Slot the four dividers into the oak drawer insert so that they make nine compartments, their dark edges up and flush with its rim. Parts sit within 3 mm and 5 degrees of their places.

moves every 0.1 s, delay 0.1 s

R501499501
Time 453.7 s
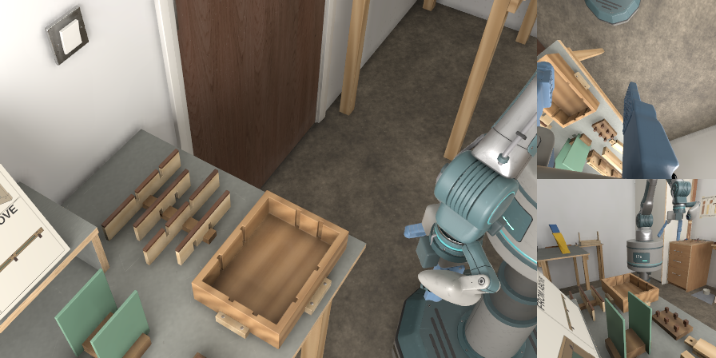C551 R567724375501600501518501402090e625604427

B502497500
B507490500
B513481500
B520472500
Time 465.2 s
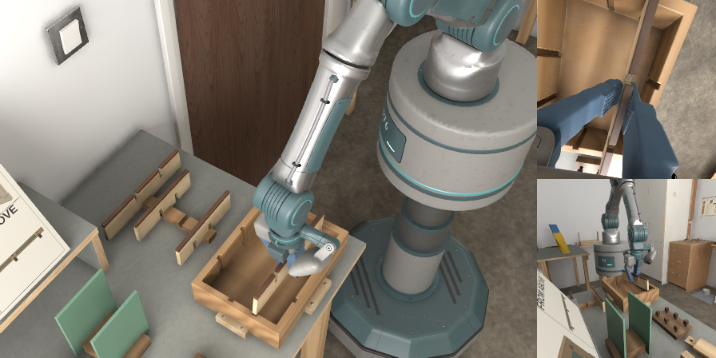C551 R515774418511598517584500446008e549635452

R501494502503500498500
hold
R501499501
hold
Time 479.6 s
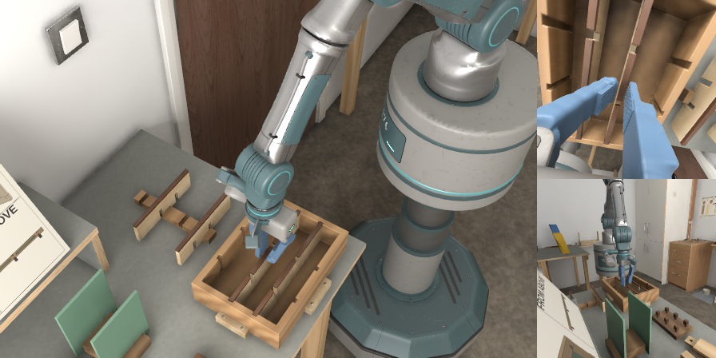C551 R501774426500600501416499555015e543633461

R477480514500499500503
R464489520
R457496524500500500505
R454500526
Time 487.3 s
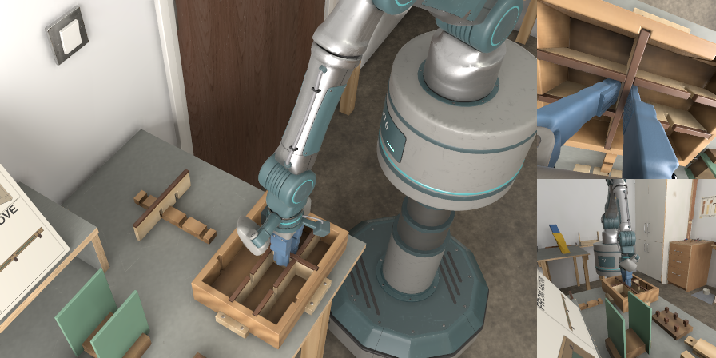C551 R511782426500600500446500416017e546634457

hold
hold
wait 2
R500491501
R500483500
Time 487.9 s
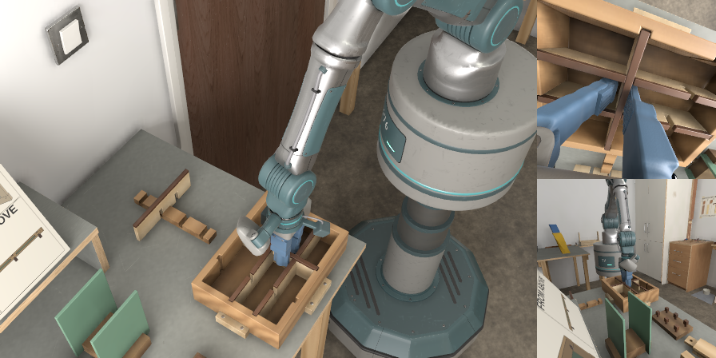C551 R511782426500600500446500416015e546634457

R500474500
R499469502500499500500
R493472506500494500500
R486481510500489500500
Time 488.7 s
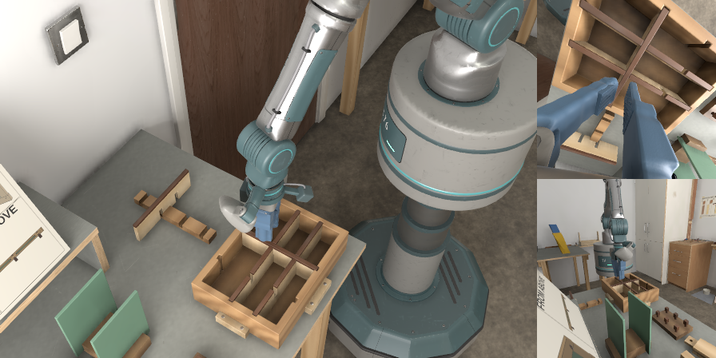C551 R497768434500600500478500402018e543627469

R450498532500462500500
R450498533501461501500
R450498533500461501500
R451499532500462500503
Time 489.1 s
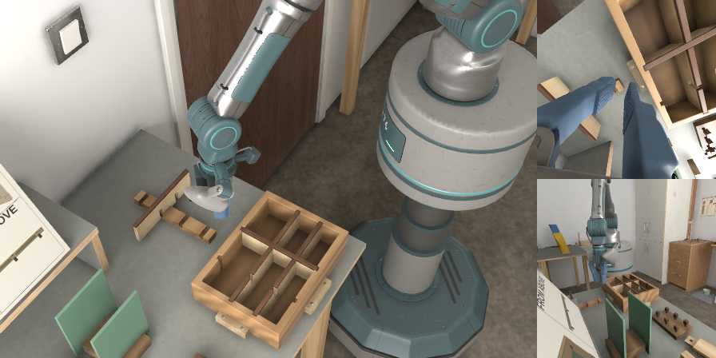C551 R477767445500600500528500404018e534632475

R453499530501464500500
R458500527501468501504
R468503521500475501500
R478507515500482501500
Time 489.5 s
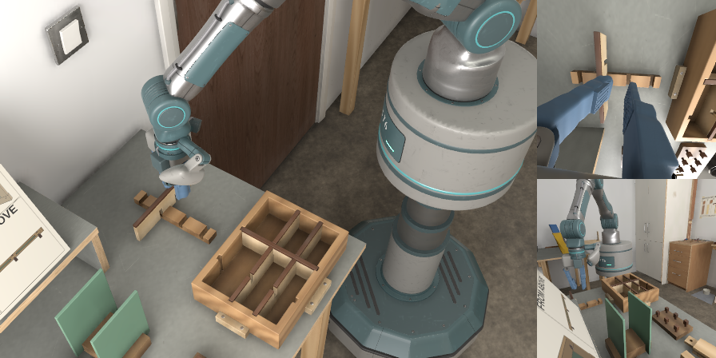C551 R457768458501600500573499432022e524640483

R489508509500490501500
R496506504
R500502501
hold
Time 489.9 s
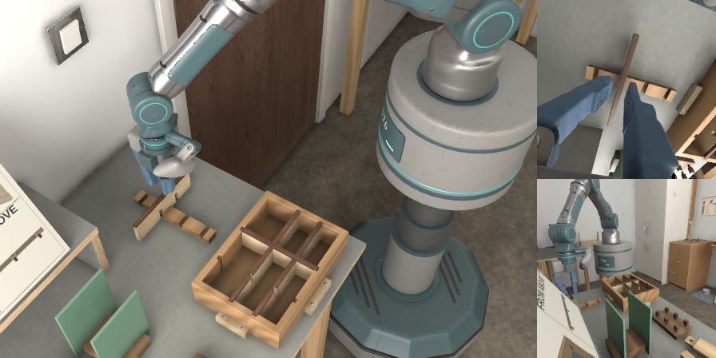C551 R450771462501600500584499446022e520646485

R501499500
hold
R501500501
R501505501500499500500
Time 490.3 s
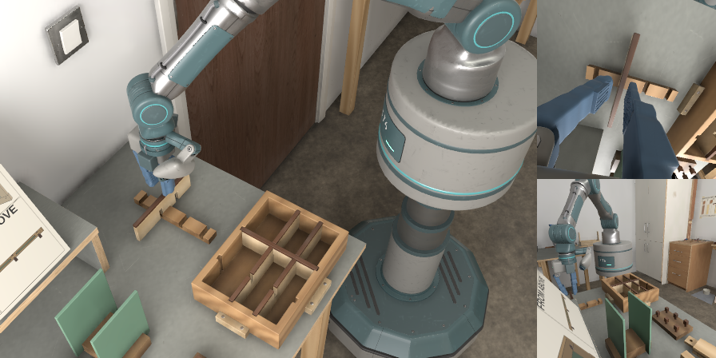C551 R450772462501600500584499446022e520646485

R501511500
R501516500
R501517501
R500515502
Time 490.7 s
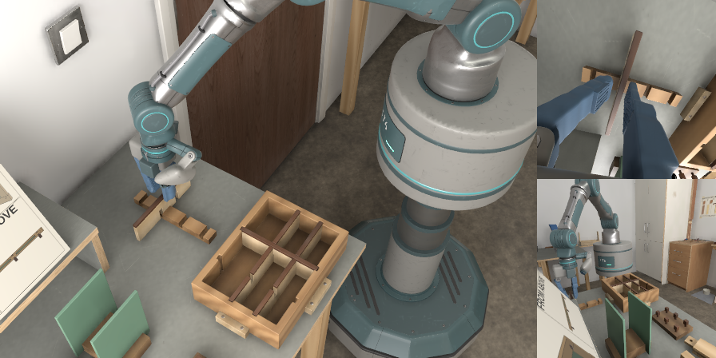C551 R450779462501600500585499447022e518650484

R499511502
R499506502
R500503502
R500500501
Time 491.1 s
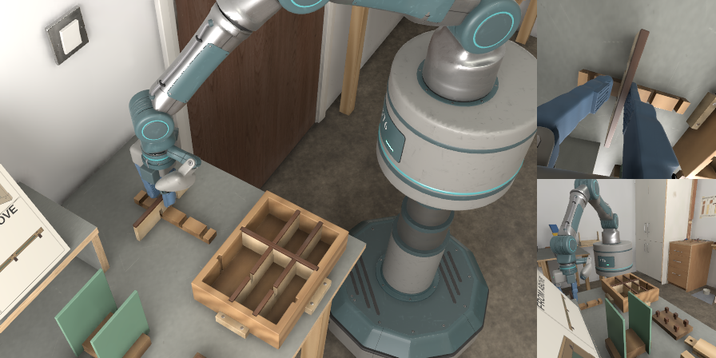C551 R449782463501600500584499447022e517653484

hold
R501499500500500500478
hold
hold
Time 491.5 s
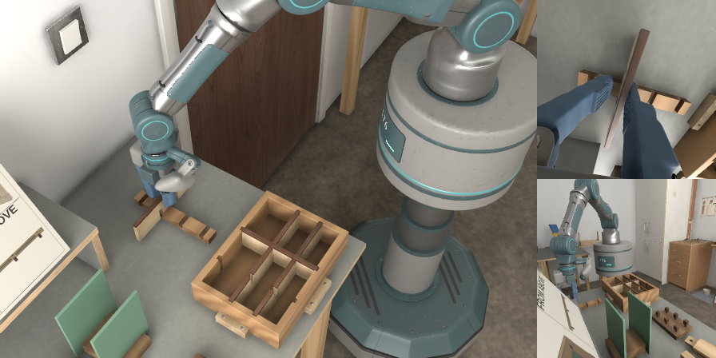C551 R449783463501600500584499446022e517653484

R500498501
hold
hold
hold
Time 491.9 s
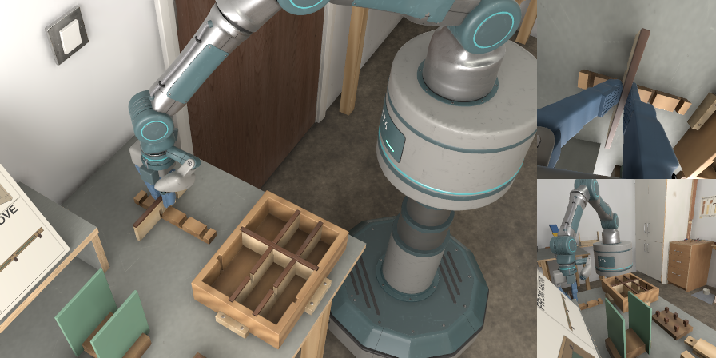C551 R449783463501600500584499447008e517654484

hold
R501493501
R501485501
R501472500
R502463500
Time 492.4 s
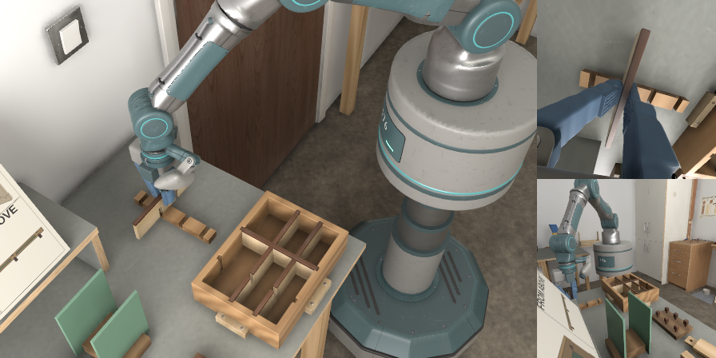C551 R449780463501600500584499446008e517652485

R503457499500501500500
R505458497500504499500
R511466490500509499500
R519478481500516500500
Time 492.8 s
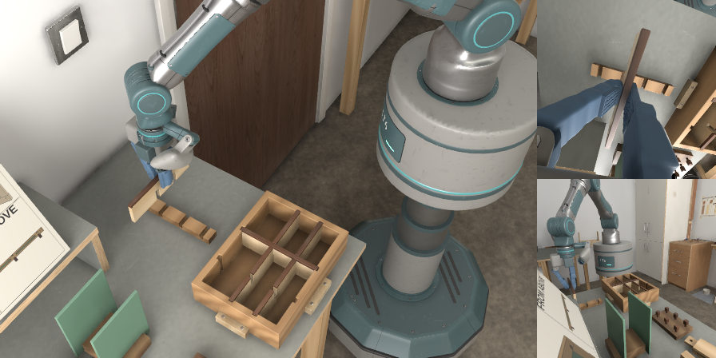C551 R450763462501600500583499444008e523641486

R528489471501524500500
R535495463500530499500
R539499459499534499500
R541499457499536500500
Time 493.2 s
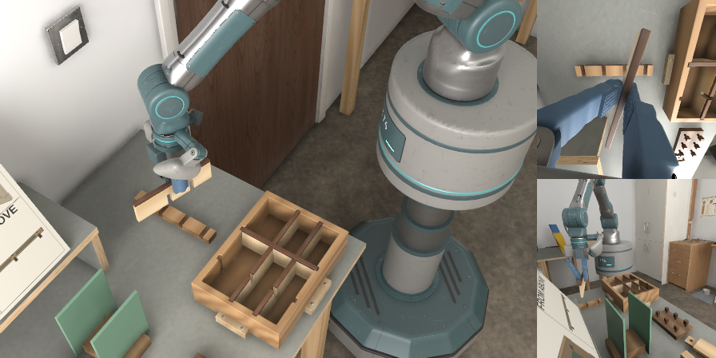C551 R461757450501600500559500420008e530634480

R542499457500536500500
R542498457500537499500
R541498457499537499500
R540498458499536500500
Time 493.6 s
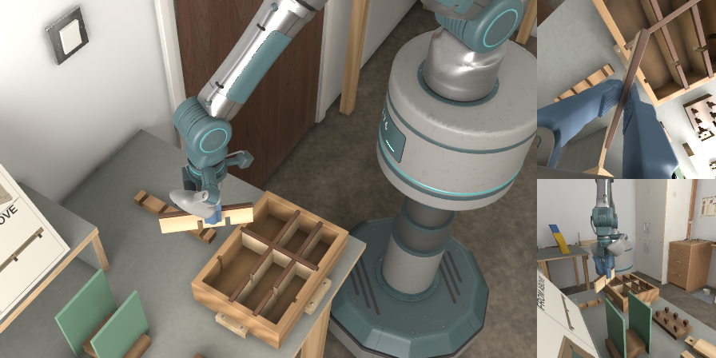C551 R481757429501600501501501400008e542629467

R538498461499533500500
R534498465499530500500
R525499475499523499500
R516501484499515499500
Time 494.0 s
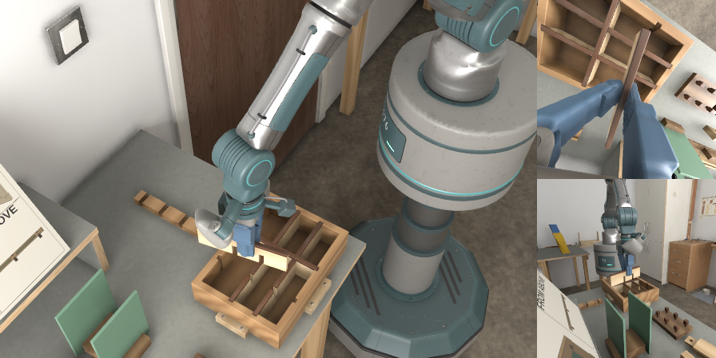C551 R495757413500600500459500409008e548628461

R508508493500508499500
R504515498500503500500
R502516500
R501512501
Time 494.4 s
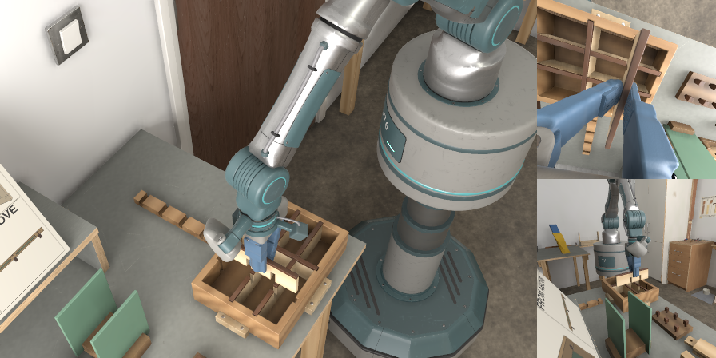C551 R500761409501600500446501416008e549630457

R501505501
R501500501
hold
hold
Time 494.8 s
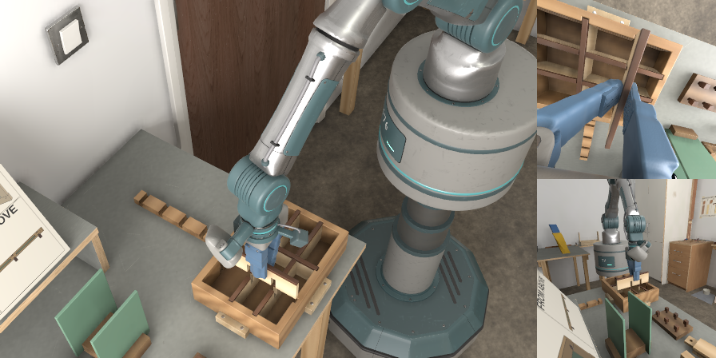C551 R500765408501600500446500416008e548632456

R500501502
R499503502501500501500
R500505501
R501505500
R501506501
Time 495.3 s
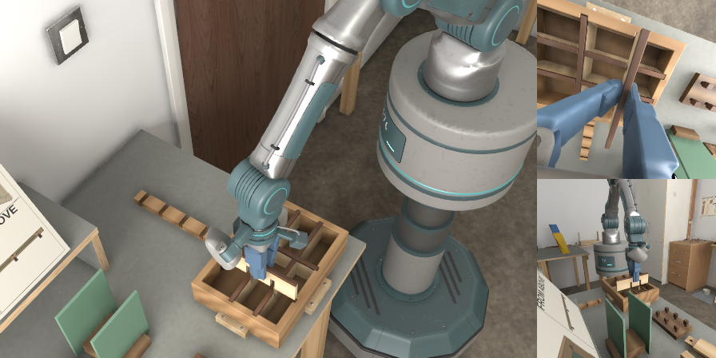C551 R500767409500600501446501416008e547634455

R500508502
R501511502
R501512501
R501511501
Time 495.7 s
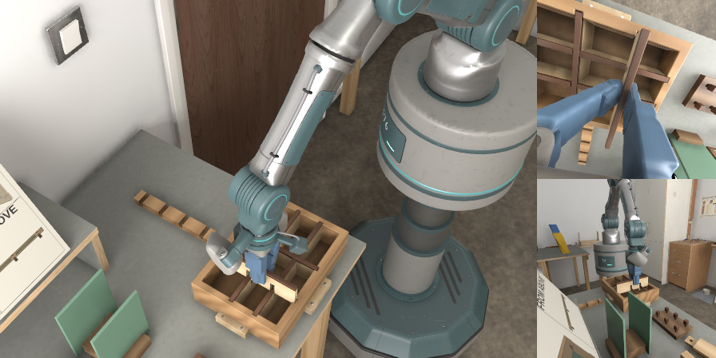C551 R499771409500600501446501416008e546636454

R501510501
R501512501
R501514501
R501512501
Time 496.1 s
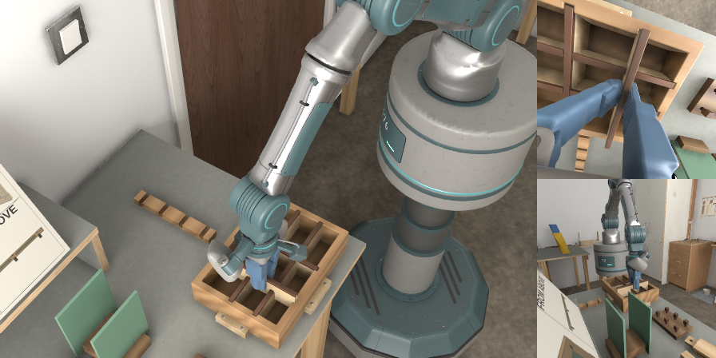C551 R500777409500600501446501416008e544640452

R501509501
R501505501
R501502501
hold
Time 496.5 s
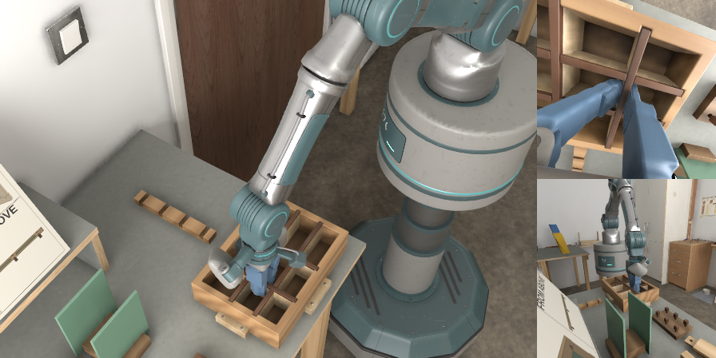C551 R500782409500600501446501416008e543643451

R501500502500500501500
hold
hold
R501501501500500500510
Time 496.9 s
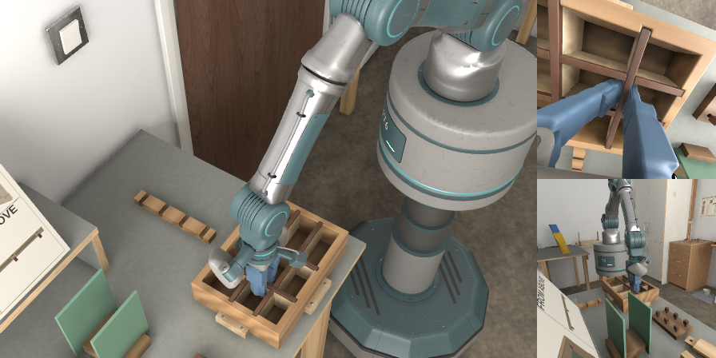C551 R500782409500600500446500416008e543643451

R501501501500500500507
hold
hold
hold
hold
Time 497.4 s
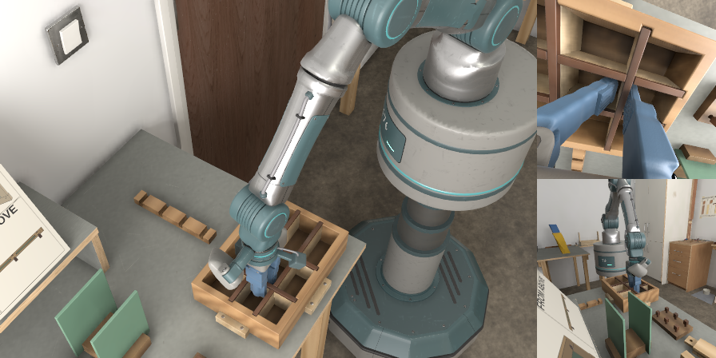C551 R500783409500600500446500416015e543643451

hold
R500494501
R500487500
R500474500
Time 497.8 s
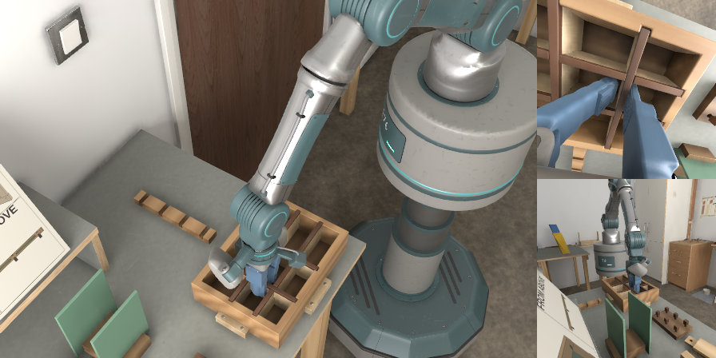C551 R499780408500600500446500416015e543642451

R502462502500500500508
R508455509
R515453515500500500519
R520453520
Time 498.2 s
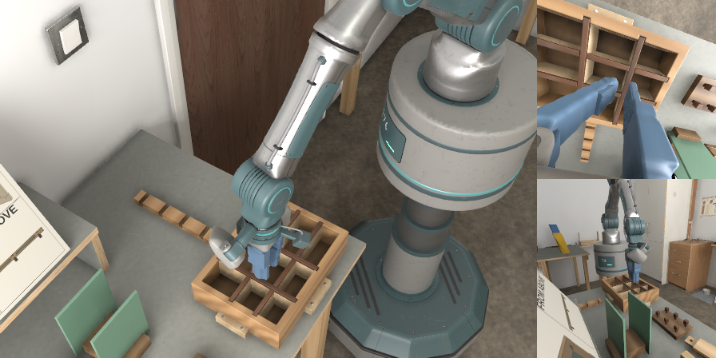C551 R502762411500600500446500416029e550628458

R523456523501500500511
R521466521
R517479517
R510490510
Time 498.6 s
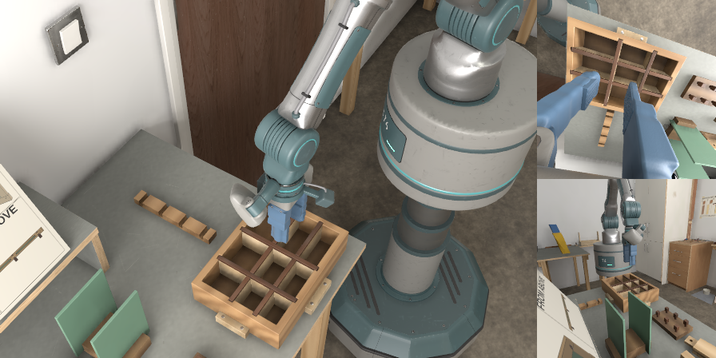C551 R510749419499600500446500416040e558617466

hold
hold
hold
hold
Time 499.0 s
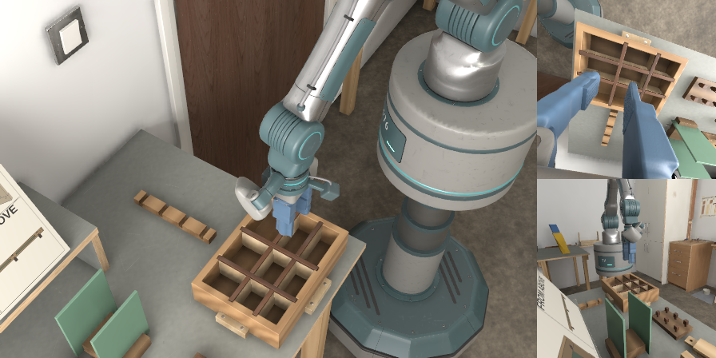C551 R512747420500600501446500416040e560615468

hold
hold
R501499502
hold
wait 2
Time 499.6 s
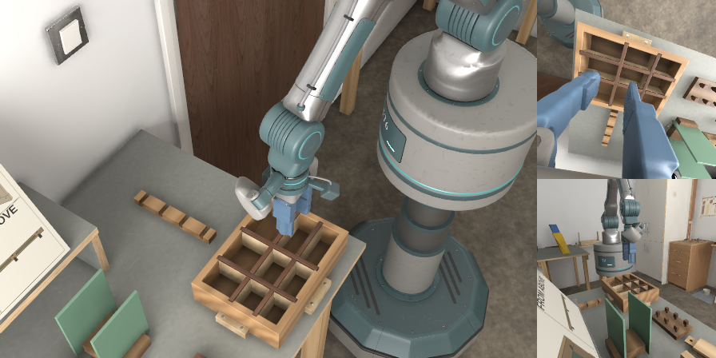C551 R512747421500600501446501416040e560615468

hold
hold
hold
hold
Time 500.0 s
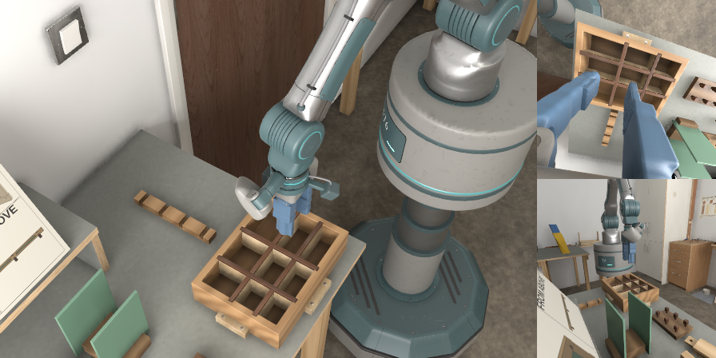C551 R512747421500600501446501416040e560615468

hold
hold
hold
hold
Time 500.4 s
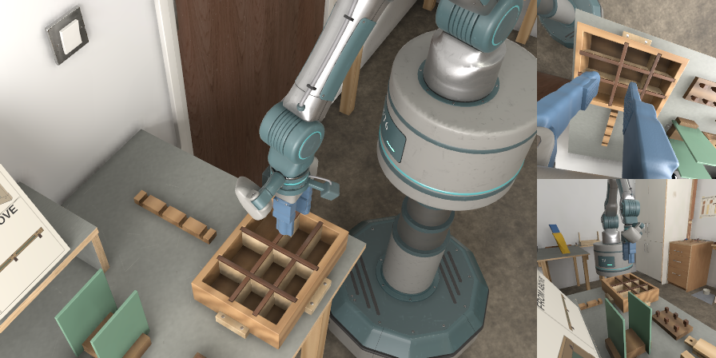C551 R512747421500600501446501416040e560615468

done
